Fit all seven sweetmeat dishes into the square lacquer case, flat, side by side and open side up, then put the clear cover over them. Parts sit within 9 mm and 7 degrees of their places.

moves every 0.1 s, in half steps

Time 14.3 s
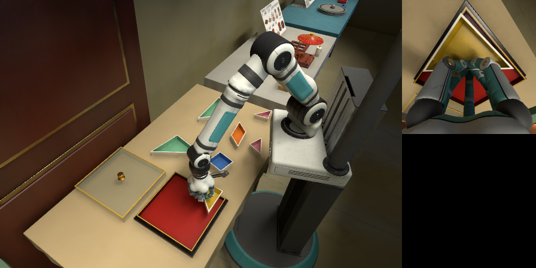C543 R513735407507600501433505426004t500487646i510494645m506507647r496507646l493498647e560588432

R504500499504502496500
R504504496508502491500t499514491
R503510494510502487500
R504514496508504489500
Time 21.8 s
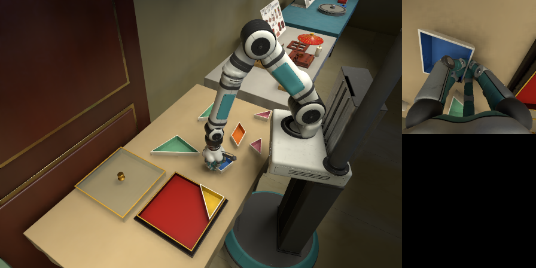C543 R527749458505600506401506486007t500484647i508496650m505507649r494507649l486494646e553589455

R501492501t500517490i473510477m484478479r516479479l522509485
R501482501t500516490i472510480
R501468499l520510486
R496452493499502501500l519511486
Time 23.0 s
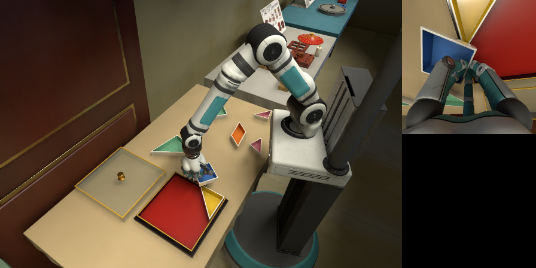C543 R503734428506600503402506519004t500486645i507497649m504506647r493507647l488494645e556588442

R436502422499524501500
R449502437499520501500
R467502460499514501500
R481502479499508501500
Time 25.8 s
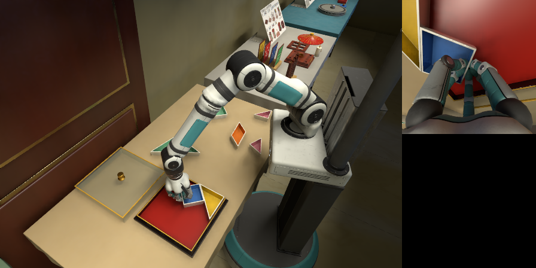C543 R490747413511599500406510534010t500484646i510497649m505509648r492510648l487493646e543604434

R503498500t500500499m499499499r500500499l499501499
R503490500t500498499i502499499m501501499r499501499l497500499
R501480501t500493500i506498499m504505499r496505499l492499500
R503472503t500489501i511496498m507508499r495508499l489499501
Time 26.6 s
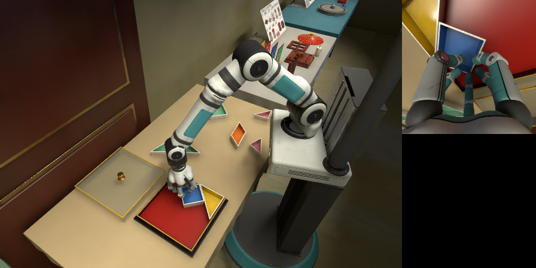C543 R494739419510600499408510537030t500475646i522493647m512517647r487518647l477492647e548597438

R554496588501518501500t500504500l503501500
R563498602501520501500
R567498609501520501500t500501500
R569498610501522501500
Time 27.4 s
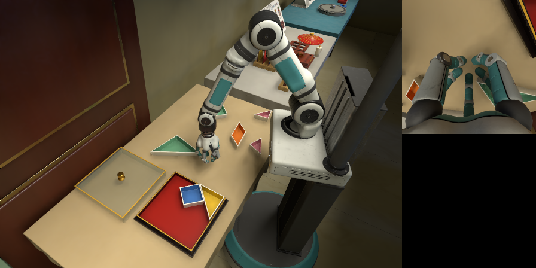C543 R522739466507600497424507565028t500478646i522493647m513518647r487518647l479493647e559584462

R567498612504522501500
R567500612504520501500
R566500610503520500500
R569498610503522500500
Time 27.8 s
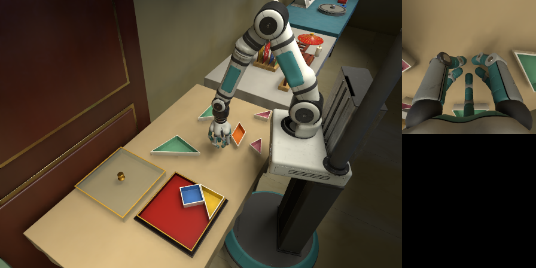C543 R537739491505600497436506576028t500478646i522493647m513518647r487518647l479493647e566582476

R569498610503522500500
R566500608503520500500
R561502603504518501500
R551504588504516501500
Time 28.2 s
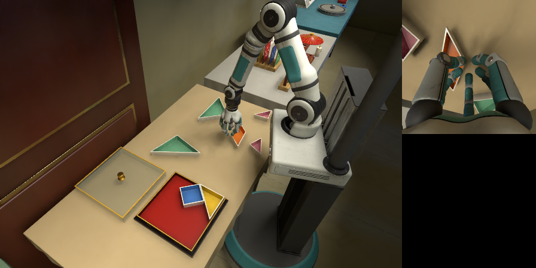C543 R551740514503600497448504585028t500478646i521493647m513518647r487518647l479493647e575581490

R538504567503512500500
R522504541501508499500
R512504520
hold
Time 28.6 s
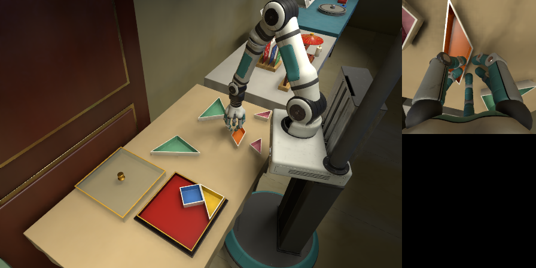C543 R556741521503600498453504588028t500478646i521493647m513518647r487518647l479493647e578583496

hold
hold
hold
hold
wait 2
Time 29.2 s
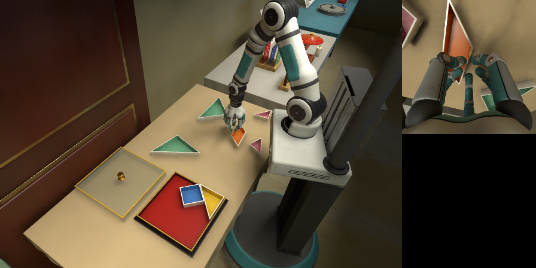C543 R555741521504600498453504588028t500478646i521493647m513518647r487518647l479493647e578583496

R500508500
R500516500
R501522499
R501522499
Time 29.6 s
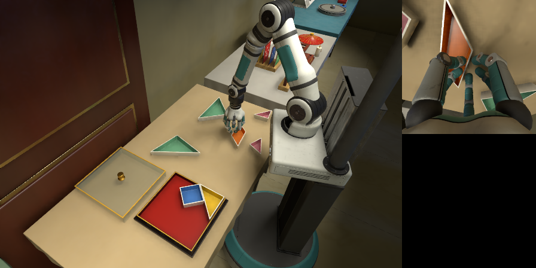C543 R555745521504600498453504588028t500478646i521493647m513518647r487518647l479493647e575585498

R501520499
R500518500
R501514501
R503508500
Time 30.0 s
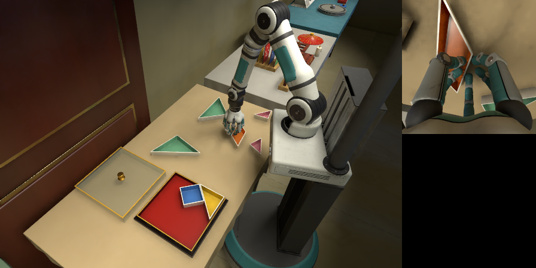C543 R555748521504600498453504588028t500478646i521493647m513518647r487518647l479493647e573588501

hold
R501500499
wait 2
Rt500501500i498501500m499498500r501498500l502501500
Rt500505500i495502500m497495500r503496500l505502500
Ri494502500r503496500
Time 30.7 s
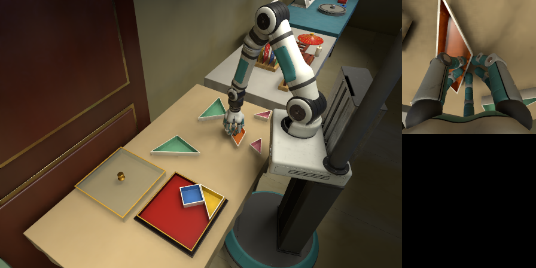C543 R555749521504600498453504588025t500480647i520494647m512516647r488517647l481494647e573589501

Rt500505500i494502500m496495500r504495500l505502500
Rt500505500i494502500m496495500r504495500l505502500
Rt500505500i494502500m496495500r504495500l506502500
Rt500499500i493502499m496495499r504495499l500500499
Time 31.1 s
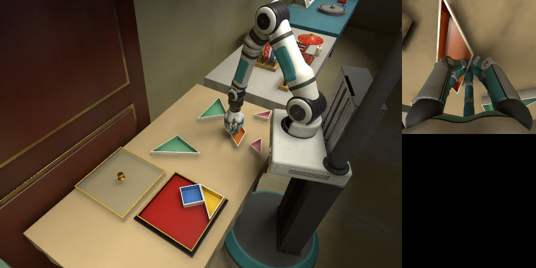C543 R555749521504600498453504588012t500485647i514496648m508510647r492512648l485495648e573589501

Ri493502499m496495499r504494499
Ri491502500m495493501r504493499
Ri491502501r505493501
Rt500504498i490503497m495492497r506492498l505502498
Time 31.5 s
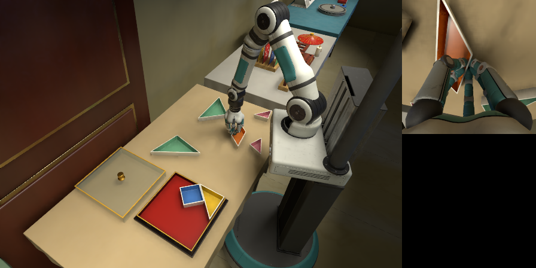C543 R555749521504600498453504588010t500482647i510496651m506508651r493509650l484494647e573589501

Rt500510495i485506487m491488488r510488489l513505493
Rt500516492i478508480m487482481r514482481l520508488
Rt500516491i477509480m486481481r515482481l520509487
R501496499t500515492r514482483
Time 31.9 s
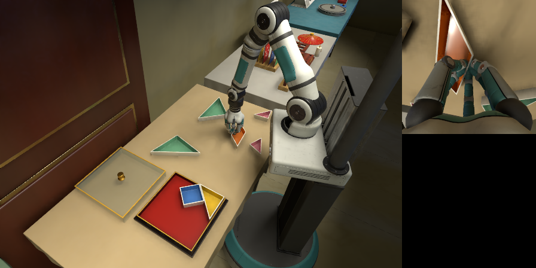C543 R555749521504600498453504588005t500486646i509497648m505506647r494507647l488494645e573589501

R501486499i477508483
R501474499
R498460493l517509489
R495448482
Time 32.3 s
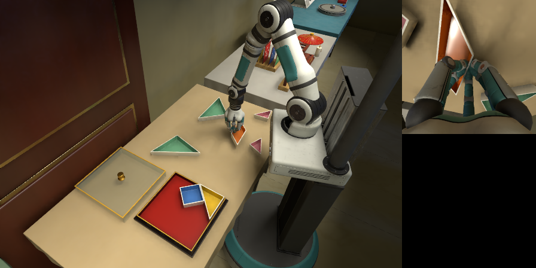C543 R555744521503600498453503588004t500486646i509497648m505506647r494507647l488494645e575585497

R485446458500502500500
R475452431
R466466406
R458480390500502500500
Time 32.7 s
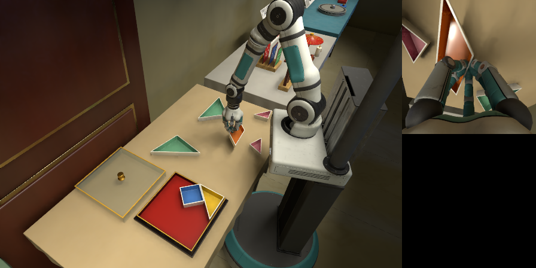C543 R549734506503600499453503588004t500486646i509497648m505506647r494507647l488494645e578577484

R455492385l516510488
R454498383
R455500382497502500500
R455500382497504500500
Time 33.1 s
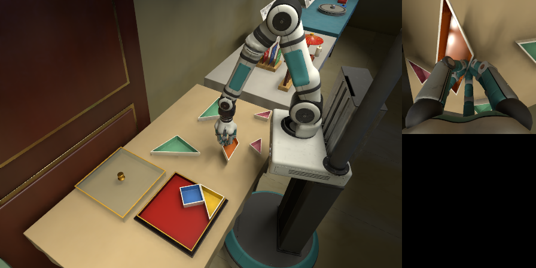C543 R539733481504600499455502589004t500487646i509497648m505507647r494507647l488495645e574576470

R454500383
R454498383497502500500
R454498383
R455498382499502501500
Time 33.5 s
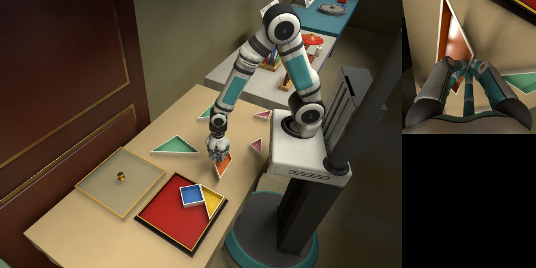C543 R529733454504600499456502590004t500487646i509497648m505507647r495507647l488495645e569578456

R455498382
R454498383497502500500l516511489
R455500388497504500500
R457502392
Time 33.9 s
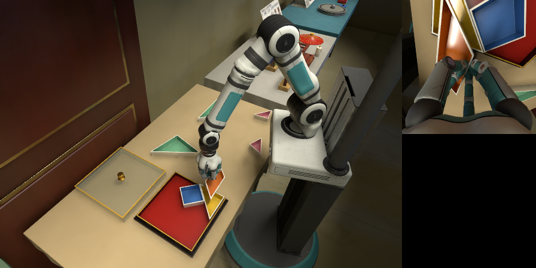C543 R519733428504600500458502591004t500487646i509497648m505507647r494507647l488495645e564582443

R464504410
R473504433
R484504459497502500500
R493502482
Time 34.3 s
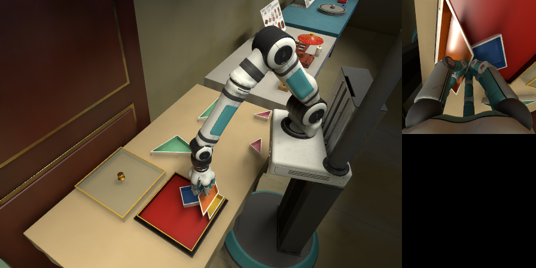C543 R512735413504600499459503591004t500487646i509497648m505507647r494507647l488495645e561586436

R497500494
hold
hold
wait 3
R503496503
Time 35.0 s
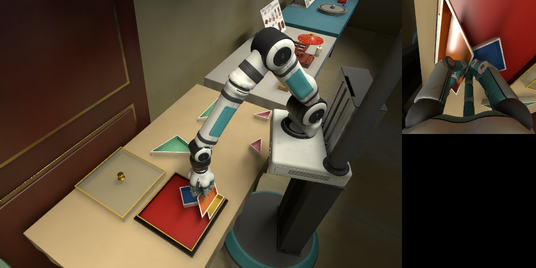C543 R512735412504600498459503591004t500487646i509497648m505507647r494507647l488495645e560587435

R504496504l515512489
hold
hold
hold
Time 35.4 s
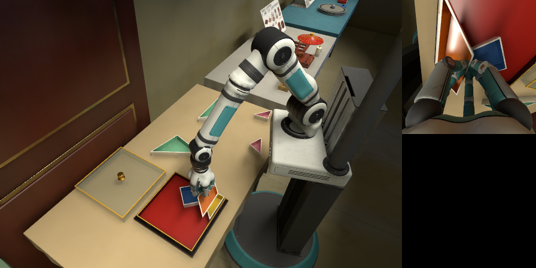C543 R512735412504600498459503591005t500487646i509498648m505507647r495507647l488495645e561586435

B501504500
B503516500
B505532500
B508544500
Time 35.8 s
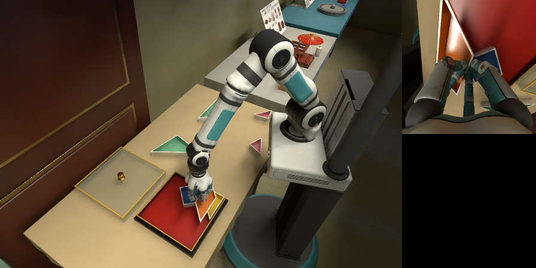C543 R509735404504600498459503591005t500487646i509498648m505507647r495507647l488495645e558586429

B509548500
B508544500
B505532500
B503515500
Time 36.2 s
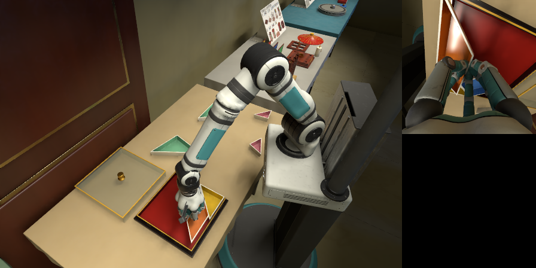C543 R502735386504600499459503591005t500487646i509498648m505507647r495507647l488495645e551586411

hold
hold
hold
hold
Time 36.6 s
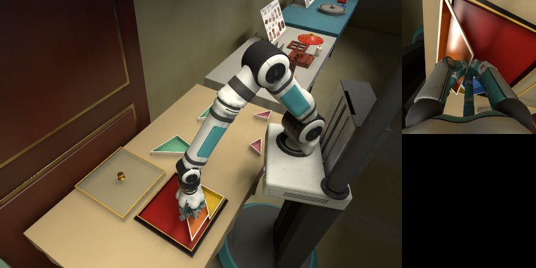C543 R502735388504600498459503591005t500487646i509498648m505507647r495507647l488495645e551586411

hold
hold
hold
hold
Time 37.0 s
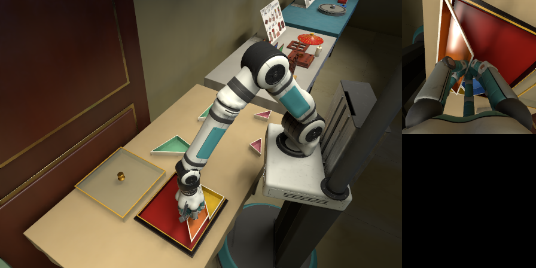C543 R502735387504600498459503591005t500487646i509498648m505507647r495507647l488495645e551586411

R503508503494502494500
R501518501491502492500
R500522503494500494500
R501522501
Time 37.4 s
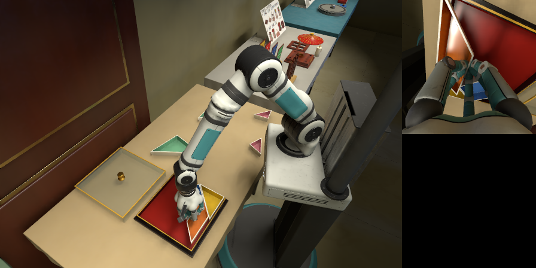C543 R502739387508600494460508591005t500487646i509498648m505507647r495508647l488495645e547589411

R503524503
R503522503
R504520501
R504518501
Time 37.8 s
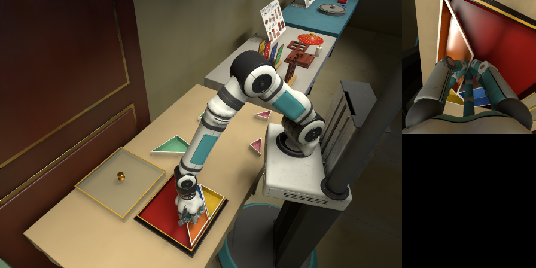C543 R502745387508600494460508591005t500487646i509498648m505507647r495507647l488495645e544593409

R506512503
R503506503
hold
R501498501l515513489
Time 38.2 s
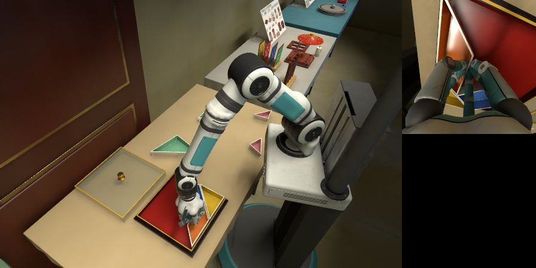C543 R503746387508600494460508591005t500487646i509498648m505507647r495508647l488495645e542594409

hold
hold
R503500500t500507496i488504493m493490493r507490493l508506495
Rt500499500i499500500m500499500r500499500l501500500
Ri501500500m500500499r499500500l499500500
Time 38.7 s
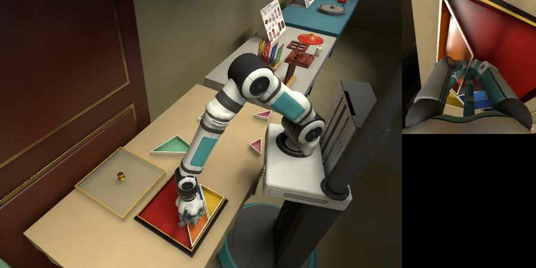C543 R503747387508600494460508591007t500486646i510498648m506508648r494509648l488495646e542594409

Rm500500499r500500499
Rt500500499i500500499r500500499l499501499
Rt500499499i500499499m500500499r500500499
R503490503t500495499i503498499m502502499r497503499l495500499
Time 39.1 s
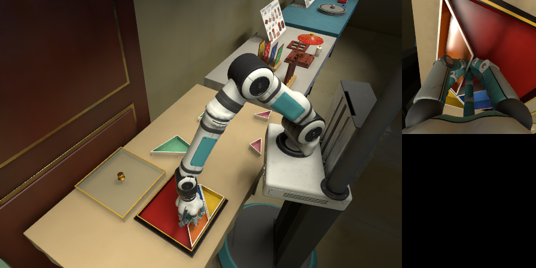C543 R503747387508600494460508591011t500484646i512497648m507510648r493510648l486494646e542594409

R503480503t500490500i509496499m505507499r494508499l490498500
R503472503t500490501i511496498m506508499l488498501
R503470506500502500500t500496501i508497499l493499501
R505474521500506500500t500501501i504499500l499500501
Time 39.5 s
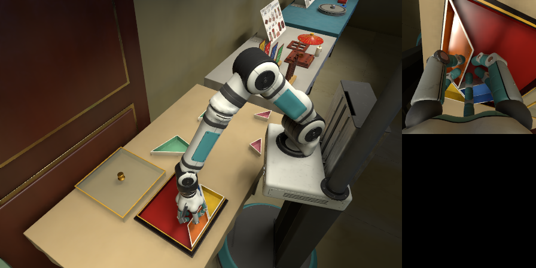C543 R503741388508600494461508592029t500475646i521493646m512517646r488517647l475492646e545591410

R508480541499512501500t500503500m501501500l503501500
R517488569499518501500t500503500i499500500
R523494591500524500500i499500500l503501500
R529498606501528501500
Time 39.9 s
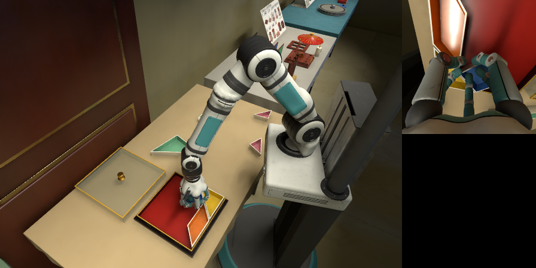C543 R506739405506600492475509597028t500478646i521493647m513518647r487518647l479493646e548586419

R533498613501530501500
R538498617501532501500
R539498618501532501500
R543500617501530501500
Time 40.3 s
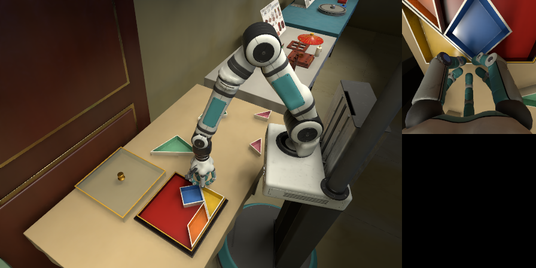C543 R514739431503600491499509600028t500478646i521493647m513518647r487518647l479493646e551583433

R548500618503530503500
R553500618504530501500
R555498616503530500500
R556498618501530501500
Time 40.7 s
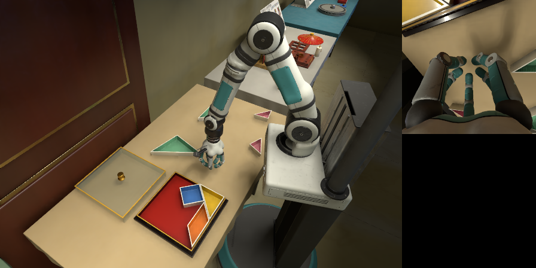C543 R525739456500600492522508597028t500478646i521493647m513518647r487518647l479494646e557581448

R562500618503532500500
R566500616503532500500
R569500613503530500500
R573500612503530500500
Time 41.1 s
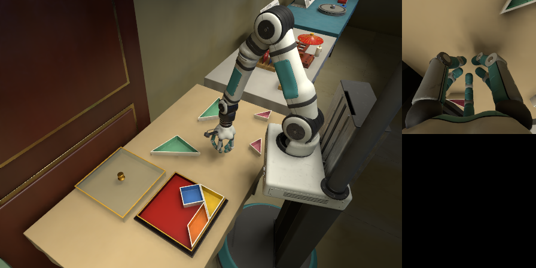C543 R540739482497600493545508589028t500478646i521493647m513518647r487518647l479494646e565580463

R576500609503530500500
R577500607504530499500
R580500607504530499500
R583500604503532500500
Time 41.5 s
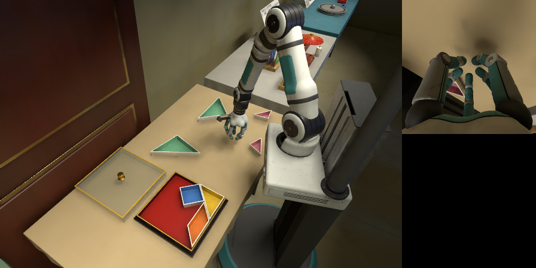C543 R557739506495600495565507576028t500478646i521493647m513518647r487518647l479494646e577581475

R585498602503532500500
R587500597504530499500
R588500596504530499500
R592500592503530497500
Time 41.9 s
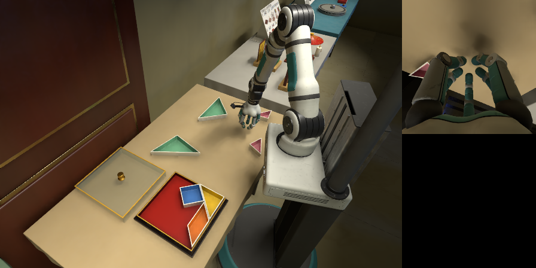C543 R576739527494600498581506558028t500478646i521493647m513518647r487518647l479494646e589584484

R594498590503530497500
R594498584503530500500
R595498580503532500500
R595502575503530497500
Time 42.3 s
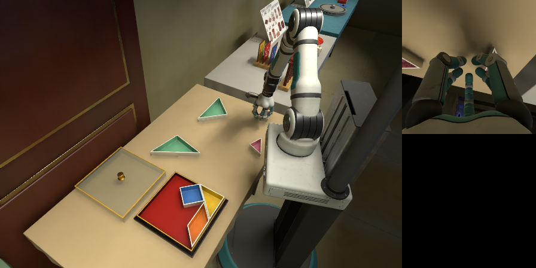C543 R598739546494600500593506538028t500478646i521493647m513518647r487518647l479494646e600589492

R590502568503528497500
R573502554501524499500
R554504539501518499500
R533504521501510499500
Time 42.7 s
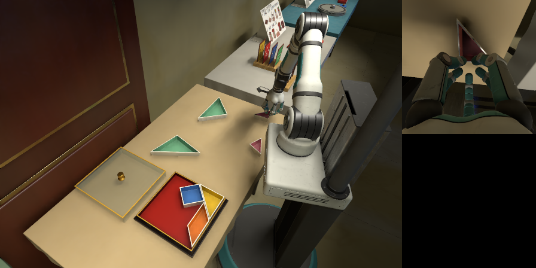C543 R613740557494600502597505522028t500478646i521493647m513518647r487518647l479494646e609594497

R516502510501506499500
hold
hold
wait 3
R497498497
